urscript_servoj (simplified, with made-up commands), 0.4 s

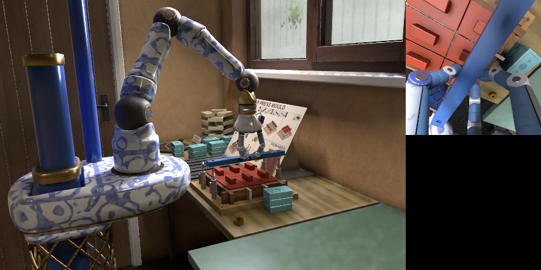R joints -49 34 -61 123 41 47 50, 431 -12 134, 0 0 -100, 1 -100 0, 23, tips 0 -28 147, 12 10 143, -12 10 143. Torso joints 543. Base. Camera -98 -1037 468, 33 92 -21, 94 -35 -4
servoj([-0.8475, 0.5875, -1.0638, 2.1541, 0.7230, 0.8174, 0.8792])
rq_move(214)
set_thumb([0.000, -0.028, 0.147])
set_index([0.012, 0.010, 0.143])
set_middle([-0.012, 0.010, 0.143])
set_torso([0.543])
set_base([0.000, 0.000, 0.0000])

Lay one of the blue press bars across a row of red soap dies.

servoj([-0.7723, 0.5957, -1.0062, 2.1625, 0.7760, 0.8047, 0.8109])
rq_move(241)
set_thumb([0.000, -0.003, 0.135])
set_index([0.012, -0.006, 0.139])
set_middle([-0.011, -0.006, 0.138])
set_base([0.000, 0.000, 0.0001])
